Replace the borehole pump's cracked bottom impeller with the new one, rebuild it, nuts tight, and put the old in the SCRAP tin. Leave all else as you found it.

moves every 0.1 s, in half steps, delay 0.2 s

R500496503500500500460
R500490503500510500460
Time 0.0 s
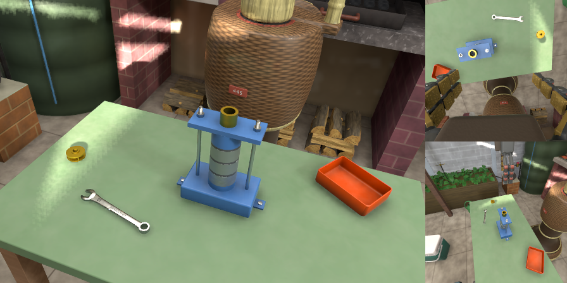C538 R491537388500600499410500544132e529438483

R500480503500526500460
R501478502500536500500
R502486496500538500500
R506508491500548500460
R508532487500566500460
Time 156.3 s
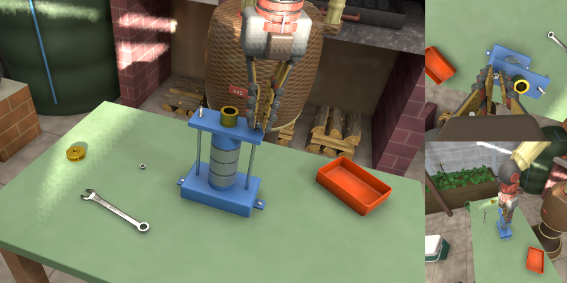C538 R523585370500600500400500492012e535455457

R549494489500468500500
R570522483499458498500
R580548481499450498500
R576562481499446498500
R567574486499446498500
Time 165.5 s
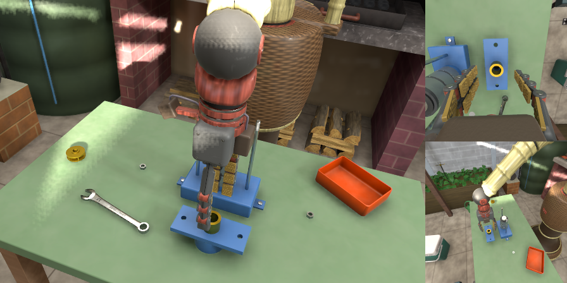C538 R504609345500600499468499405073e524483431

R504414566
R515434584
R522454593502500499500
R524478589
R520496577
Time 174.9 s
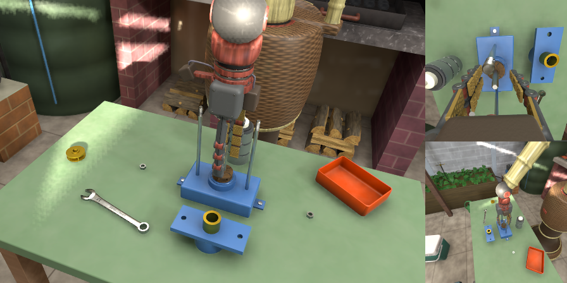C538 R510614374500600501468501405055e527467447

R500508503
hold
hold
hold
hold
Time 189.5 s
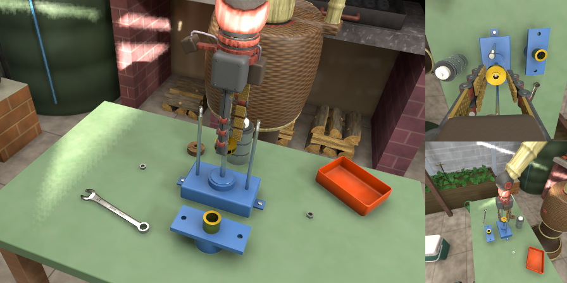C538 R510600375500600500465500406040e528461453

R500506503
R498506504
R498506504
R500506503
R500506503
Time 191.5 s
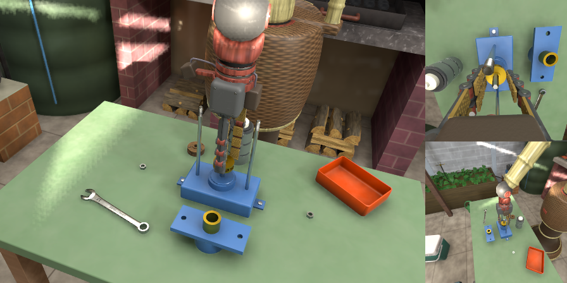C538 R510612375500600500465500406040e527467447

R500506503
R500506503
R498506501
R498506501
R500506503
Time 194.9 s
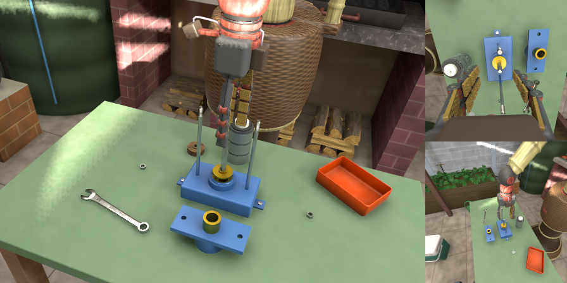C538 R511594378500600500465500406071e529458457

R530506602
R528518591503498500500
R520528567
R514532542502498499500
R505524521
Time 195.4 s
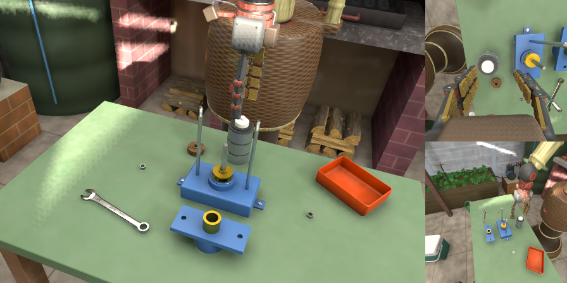C538 R519596402500600499467499406073e534449472

R502512509
R500502503
hold
hold
R498520501
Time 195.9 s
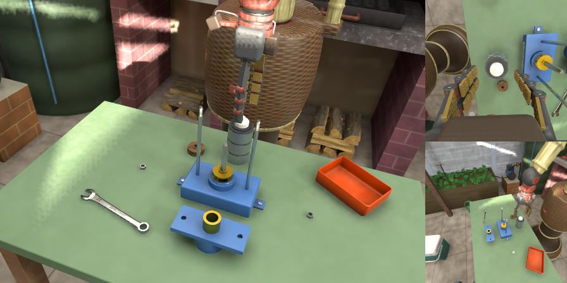C538 R520601406500600500468500405073e534450472

R500546500
R500578500
R500596500
R500592503
R498574504
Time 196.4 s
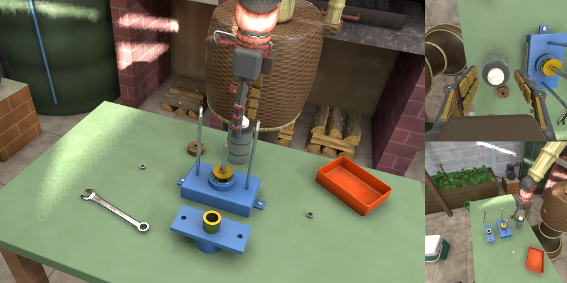C538 R520614405500600500468501405073e532456465

R498550504
R499530506498500501473
R500510503
hold
hold
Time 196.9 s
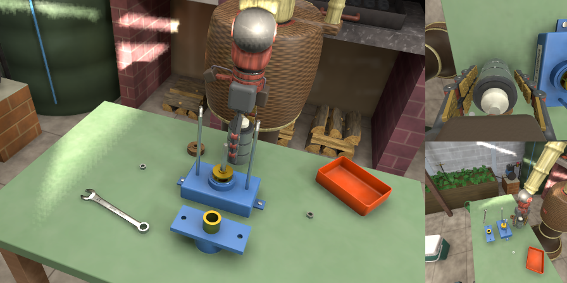C538 R520630405500600500468500405073e530467454

hold
hold
hold
hold
hold
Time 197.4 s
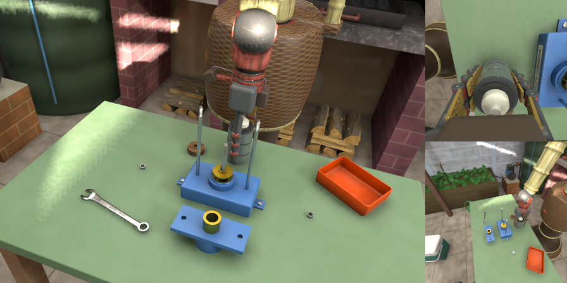C538 R520630405500600500468500405056e530467454

hold
hold
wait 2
R500480503
R498460501
R497430492
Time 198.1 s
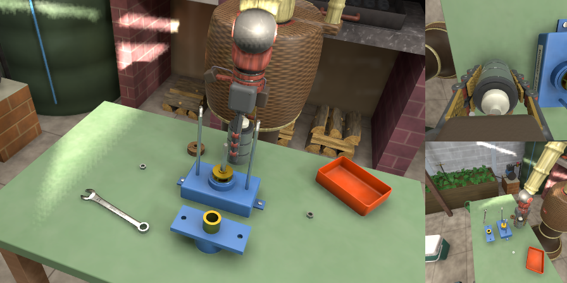C538 R520630405500600500468500405056e530467454

R495404486
R489390471
R483392460
R478402444
R476410433
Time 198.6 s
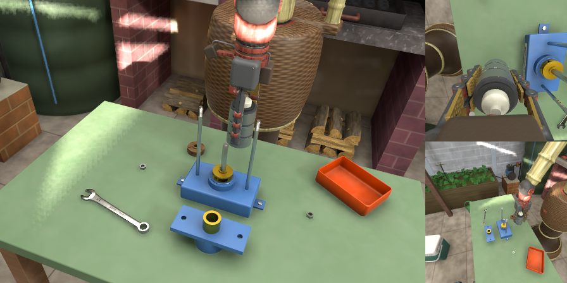C538 R519612402500600500468500405056e532457463

R471422424
R471438420
R473462426
R478486439
R485512466
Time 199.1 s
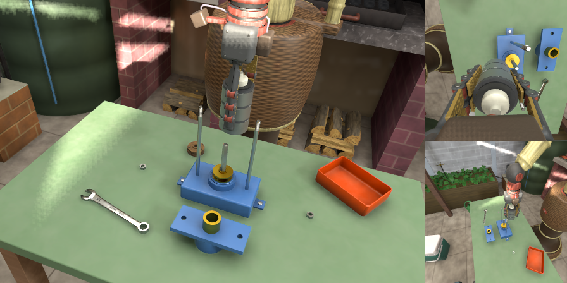C538 R513593386500600501468500405056e531454462

R493528488497500500500
R498536501
R500534503
R500524503
R500510503
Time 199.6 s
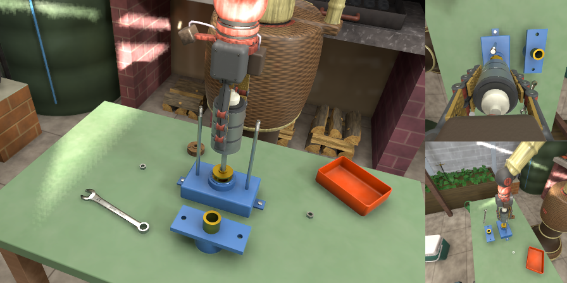C538 R509597375500600500468500405056e528460454

hold
hold
hold
hold
R500494503
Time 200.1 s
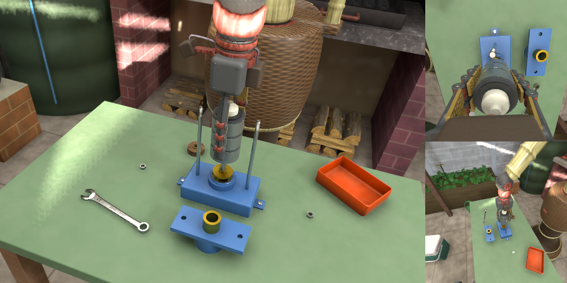C538 R510602375500600500468500405056e528462453

R500496503
R501500502
R500502500
R500502503
R498502504
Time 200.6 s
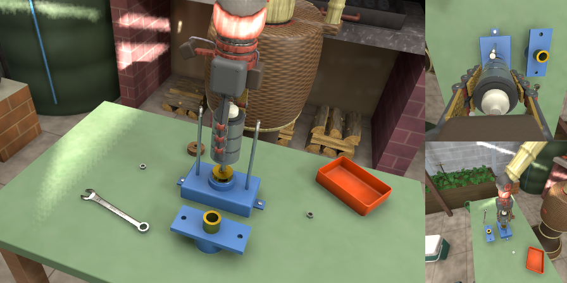C538 R510603375500600500468500405056e528462452

R498502504
R500502503
R500502503
R500504503
R500504503
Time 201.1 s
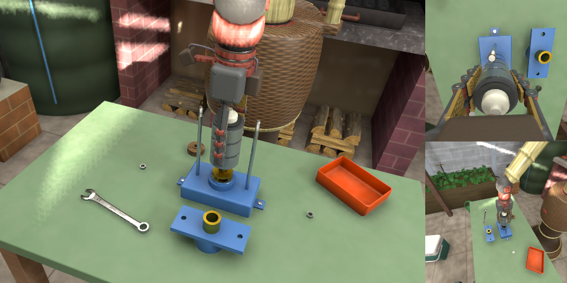C538 R510606375500600500468500405056e527464451

R500502503
R500502503
R500504503
R500504503
R498502501
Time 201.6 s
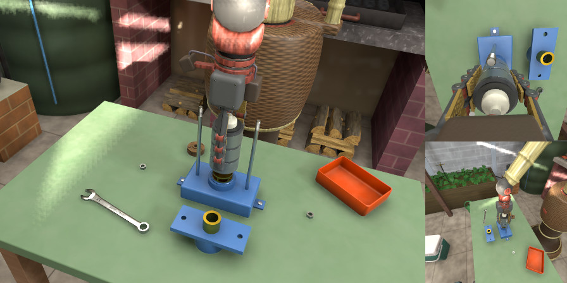C538 R510609375500600500468500405056e527465449

R500502503
R500502503
R500502503
R500502503
R500504503
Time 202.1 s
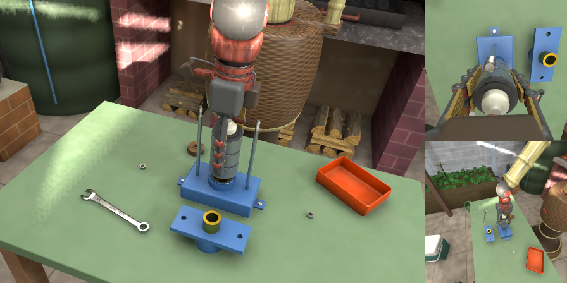C538 R510612375500600500468500405056e527467448

R500504503
R498502501
R498502501
R498502504
R498502504
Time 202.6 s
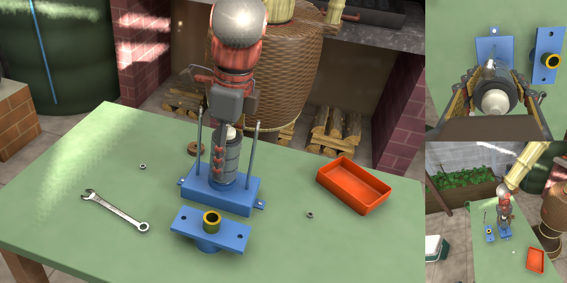C538 R510614375500600500468500405056e527468447

R500502503
R500502503
R500504503
R500504503
R500492503
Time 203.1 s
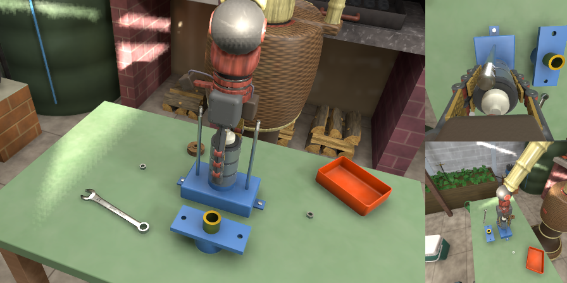C538 R510617375500600500468500405056e526470445

hold
hold
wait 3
R500496503500500500517
hold
hold
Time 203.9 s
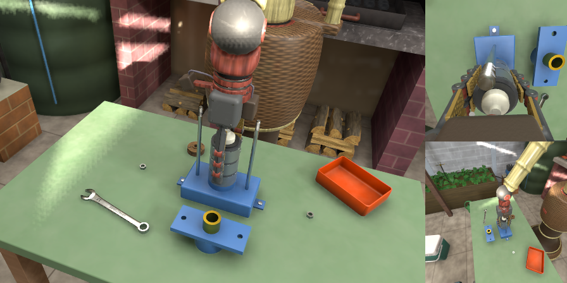C538 R510617375500600500468500405056e526470445

hold
hold
hold
hold
R500498503
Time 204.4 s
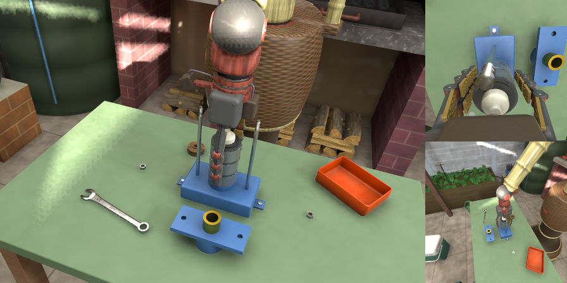C538 R510617375500600500468500405073e526470445

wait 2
R500476503
R498454504
R500424503
R500408503
R500400503
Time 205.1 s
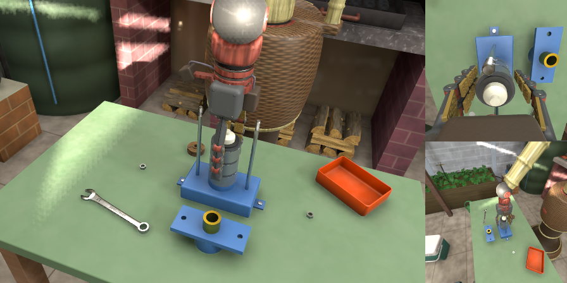C538 R510611375500600500468500405073e527468447

R498408504
R497426500
R494448489
R488470464
R481488437
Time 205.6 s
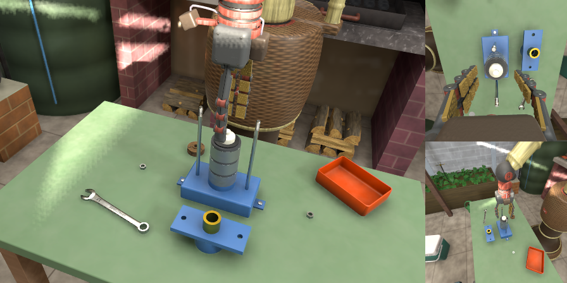C538 R510589374500600500468500405073e529457457

R475508416
R478526412
R482546419
R490562433
R498578454
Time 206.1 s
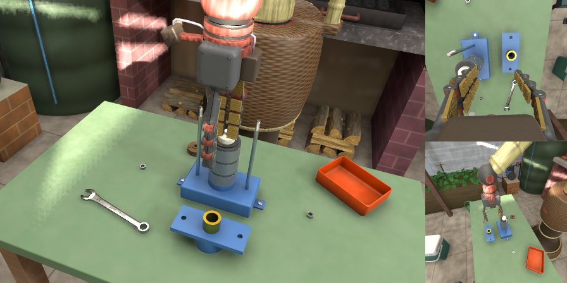C538 R504591355500600501468501405073e526465445

R504582472
R506570488
R503552498497502500500
R501528502
R499514506
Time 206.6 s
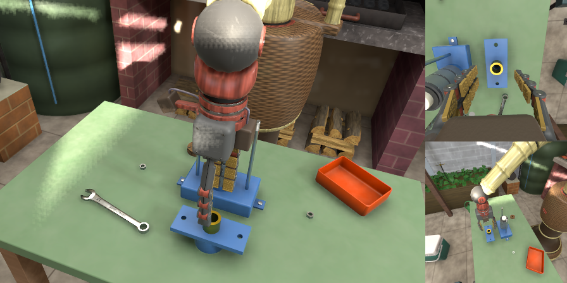C538 R505611345500600501467501405073e524482432

R500502503
hold
hold
hold
R498514501
R498534501
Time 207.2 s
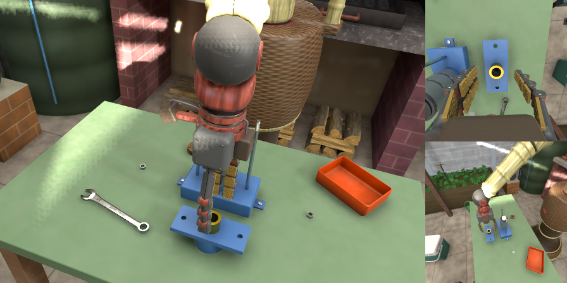C538 R505614345500600500467500406073e524484430

R500548503
R498548501
R500536503498500501500
R498522504498500501473
R500506503
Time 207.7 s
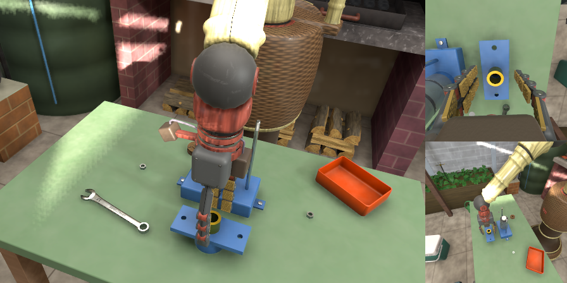C538 R505623344500600500467501406073e523490427

hold
hold
hold
hold
hold
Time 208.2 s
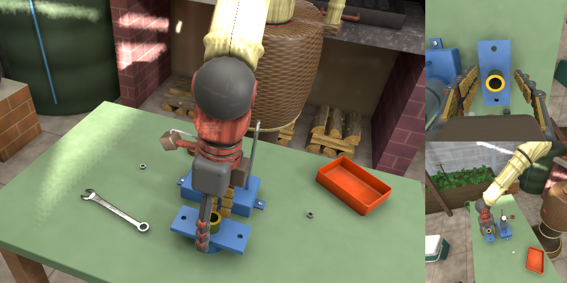C538 R505627345500600500467500406072e523492427

hold
hold
hold
hold
hold
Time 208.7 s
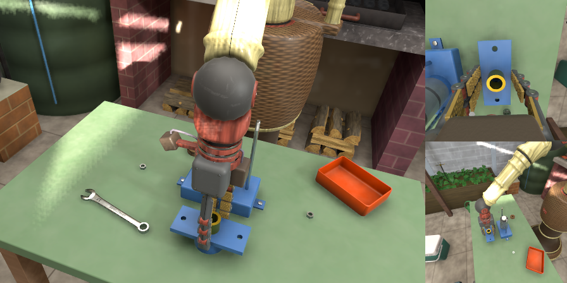C538 R505627345500600500467500406057e523492427

R500480503
R498462504
R499432506
R501410514
R499396523
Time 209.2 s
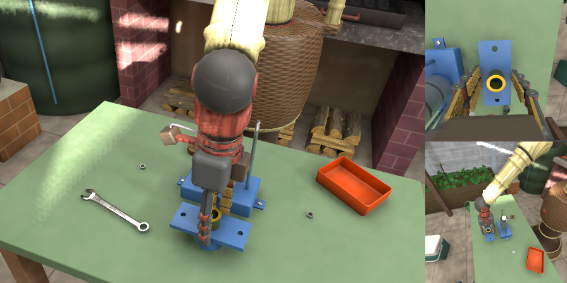C538 R505623345500600500467500406057e523490428

R501394532
R503398538
R502400543
R505404551
R507408560
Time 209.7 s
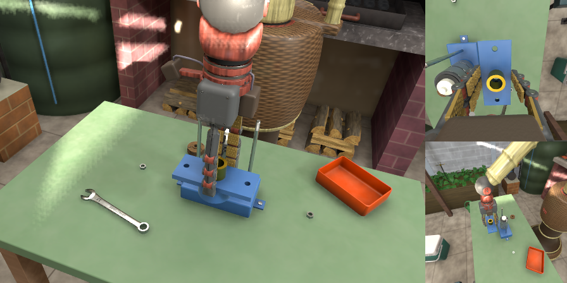C538 R505598352500600499467499406057e525473439

R511418569
R513432572502498499500
R517456570
R514480559
R508506538
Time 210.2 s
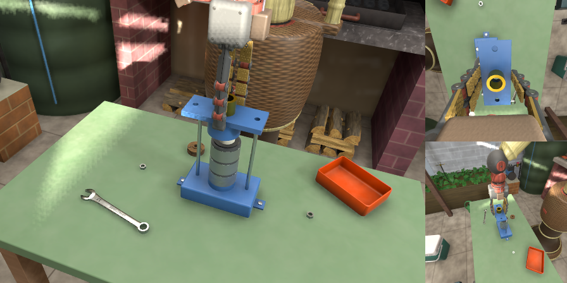C538 R508578368500600499467499405057e529456457

R503522518
R499522506
R500510503
hold
hold
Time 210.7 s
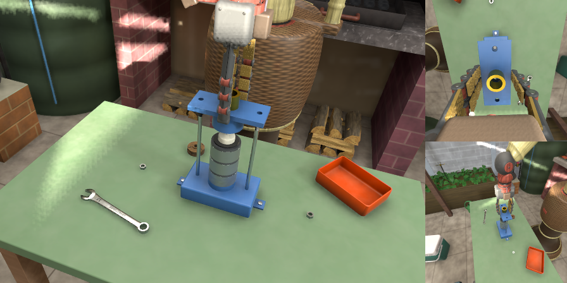C538 R510582374500600500468500405057e530453461

hold
hold
hold
hold
R498494501
